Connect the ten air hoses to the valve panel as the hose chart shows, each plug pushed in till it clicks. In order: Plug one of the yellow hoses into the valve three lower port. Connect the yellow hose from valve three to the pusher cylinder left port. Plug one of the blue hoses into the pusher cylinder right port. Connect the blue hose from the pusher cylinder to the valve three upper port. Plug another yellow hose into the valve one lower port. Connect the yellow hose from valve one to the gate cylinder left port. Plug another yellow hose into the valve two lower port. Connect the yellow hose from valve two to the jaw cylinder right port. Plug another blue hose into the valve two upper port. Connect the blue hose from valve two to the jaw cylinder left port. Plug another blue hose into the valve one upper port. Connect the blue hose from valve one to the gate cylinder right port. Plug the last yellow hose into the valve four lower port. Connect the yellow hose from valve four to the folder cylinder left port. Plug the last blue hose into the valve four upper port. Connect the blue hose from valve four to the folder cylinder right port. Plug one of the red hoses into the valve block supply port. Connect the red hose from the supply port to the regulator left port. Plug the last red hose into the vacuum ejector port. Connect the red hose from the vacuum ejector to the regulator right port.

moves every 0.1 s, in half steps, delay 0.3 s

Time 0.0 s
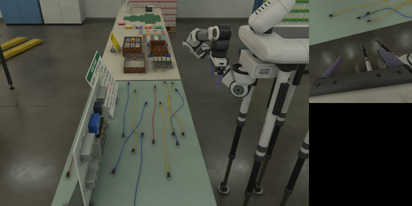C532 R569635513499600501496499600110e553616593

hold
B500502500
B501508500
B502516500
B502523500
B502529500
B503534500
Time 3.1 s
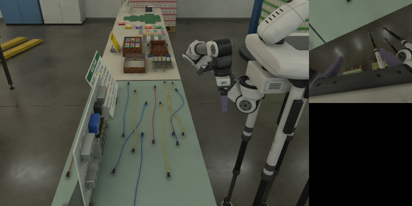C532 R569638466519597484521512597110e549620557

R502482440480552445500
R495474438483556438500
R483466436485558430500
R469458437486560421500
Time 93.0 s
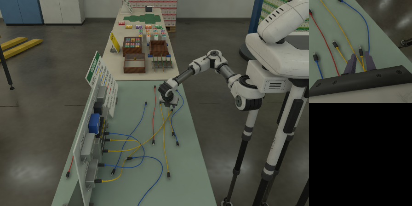C532 R528722595521582553593500462026e588645606

hold
R500502502
R504510511
R507518523
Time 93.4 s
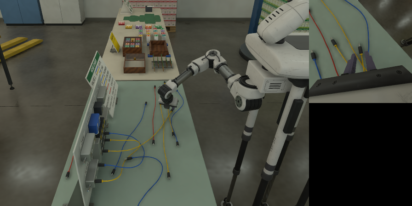C532 R527723594521582553593500462026e588645605

R506526521
R505528513
R503520505
hold
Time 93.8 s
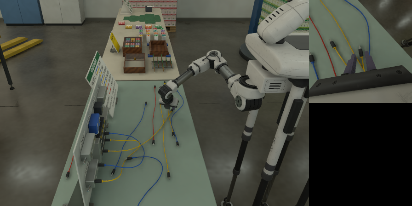C532 R529727598521582553593500462026e590647607

hold
hold
hold
R500500500500500500474
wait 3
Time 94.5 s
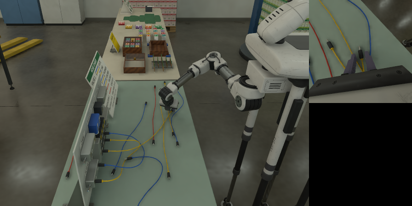C532 R529729599521582553593500462026e590649607

hold
hold
hold
hold
R500490500498500500526
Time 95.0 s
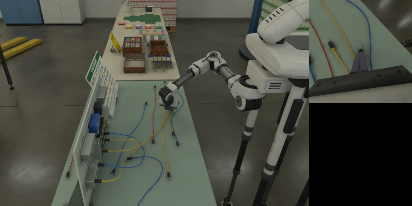C532 R529728599521582554593500462000e590649607

R500476500
R500466502500500500500e505478497
R500468500e503474495
R500480500
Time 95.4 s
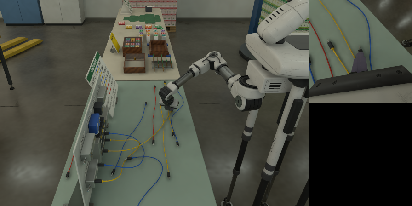C532 R529726599521582553593500462000e591647607

hold
hold
hold
hold
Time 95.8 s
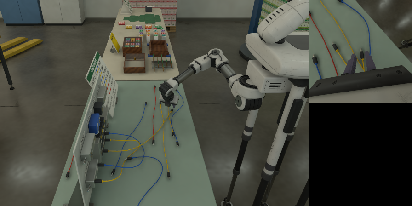C532 R529721599521582553593500463026e591644606

hold
R503514504500502500494
R505528505500504500500
R505534505500504500500
R505532503500504500500
R506530499
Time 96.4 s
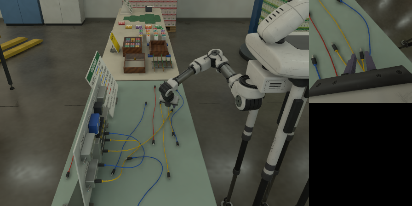C532 R530725599522582553592500461026e591646607

R505528497
R504518497
hold
hold
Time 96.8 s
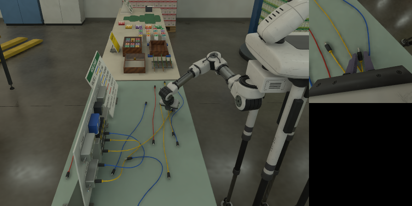C532 R531731599523582552591500459020e591650608

R500502500500500498480
R500500498
hold
hold
R500500500
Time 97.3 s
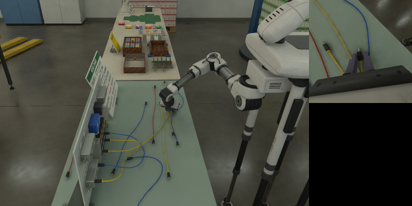C532 R531731599524581553591500459020e590650607

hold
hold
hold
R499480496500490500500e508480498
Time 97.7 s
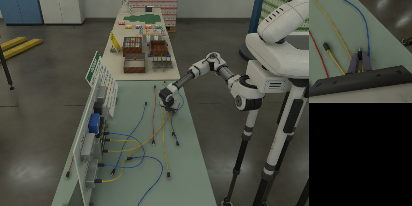C532 R530731599524582553591500459012e590650607

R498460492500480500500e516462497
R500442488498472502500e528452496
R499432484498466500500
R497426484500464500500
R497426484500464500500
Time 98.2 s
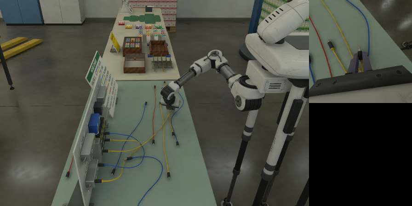C532 R530722597514582556597500475013e594643607

R494430481500462500500e541480502
R490434480500462500500e538494504
R479444478500464500500
R470454472500464502500
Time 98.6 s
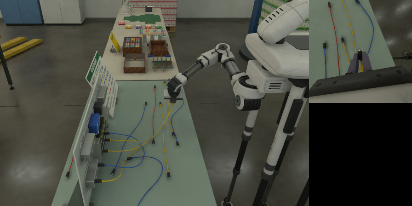C532 R530707593500582557600500500012e602635606

R458468464500462502500e494500499
R446478458500462500500e475528507
R438488456500462500500e460532504
R431494453500462500500
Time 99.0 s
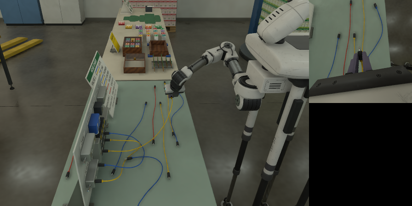C532 R523697587483582555596500529012e605634606

R431496451500462502500
R431496451500462502500
R431496451500462500500e459504488
R430494449500462500500e458502486
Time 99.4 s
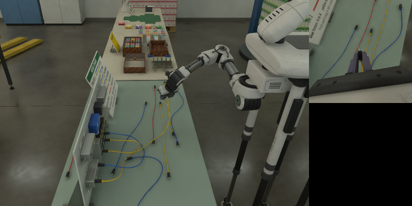C532 R509695577469582548584500555012e595639606

R430494449500462502500e461508488
R433496451498462502500e463512489
R433496451498462500500
R433496451500462500500
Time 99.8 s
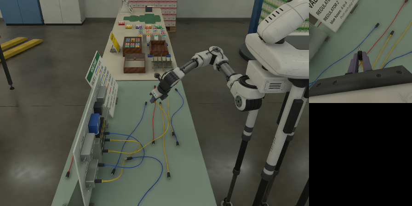C532 R491694564455581536562499578012e586640603

R432496449500462500500
R432496449498462500500e459514482
R432496449498462502500e459514480
R432496449500462502500e457518478
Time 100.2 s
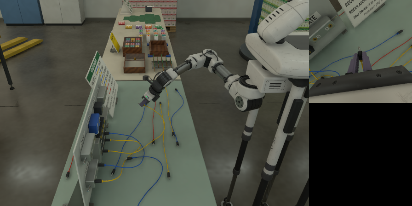C532 R478693555447582524540499592012e577644600

R431498445500462500500e452518473
R432502439498464500500e448518468
R435516432498472500500
R439530431500480502500
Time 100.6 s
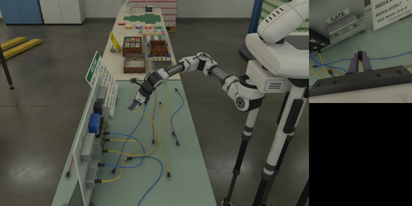C532 R463692543443582507512500599012e567647595

R447540452
R457540480500498500500
R477526497
hold
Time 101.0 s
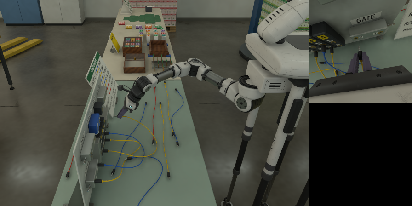C532 R448698530442581498497500600012e555653586

R500500500
hold
R498500500
R491500504500500502500e497496496
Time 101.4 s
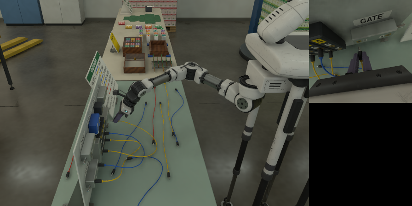C532 R446700530442581498497500600012e552655584

R482500504e494496493
R478500503500500502500
R477502499
R484502499
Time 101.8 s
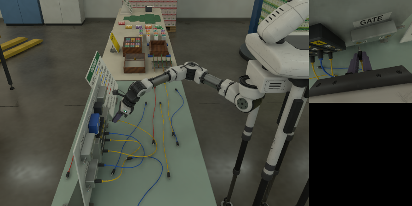C532 R443700530441581498497500600012e552655583

hold
hold
R500500500
R506498501
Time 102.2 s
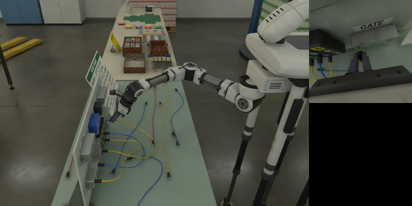C532 R442700530442581498497500600012e550655582

R506496501
R502494502
R492496502
R484500501
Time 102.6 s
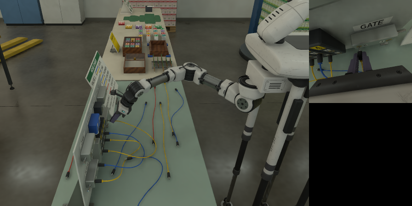C532 R442700530441581498497500600012e551655583

hold
hold
R498502500
R506502499
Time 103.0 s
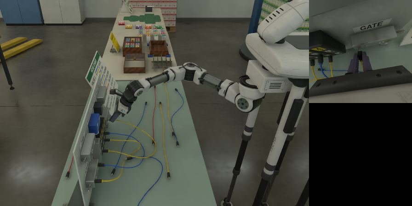C532 R442700530442582498497500600012e550655582

R507502496
R503500495
R491500496e494496493
R483500497e492496489
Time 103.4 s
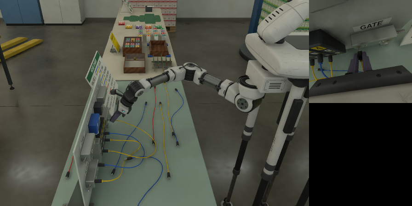C532 R443700530441581498497500600012e551656583

Re494498493
hold
hold
hold
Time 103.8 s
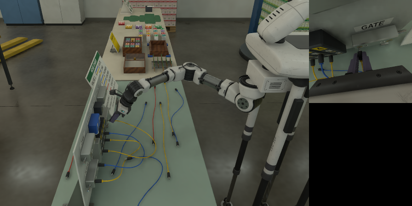C532 R442700530442582498497500600012e550655581

R498500500
R506500501
R507504503
R501508504
R491506504
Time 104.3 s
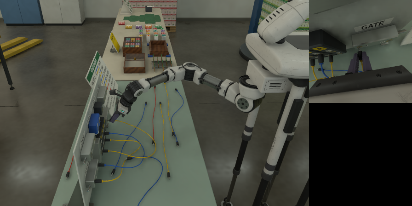C532 R442700530441581498497500600012e551655582

R486502501
R489500498
hold
hold
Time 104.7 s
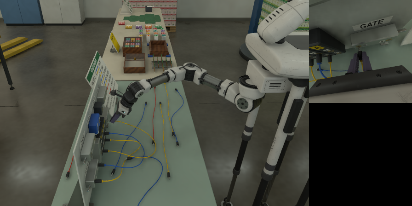C532 R441701530441581498496500600012e550656582

R486500501499500504500
R478502501
R475502499501500506500
R469502500500500508500
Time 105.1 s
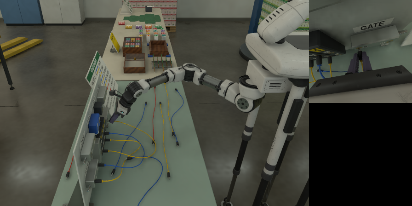C532 R440701530441581498497500600012e550657581

R467502499500500510500e494502493
R463502499499500513500e494500493
Re495508495
hold
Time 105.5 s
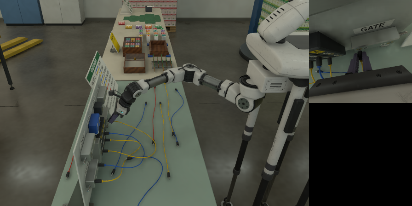C532 R440701530441581498497500600012e549657580

hold
hold
R492498502500500510500
R516492507500504510500
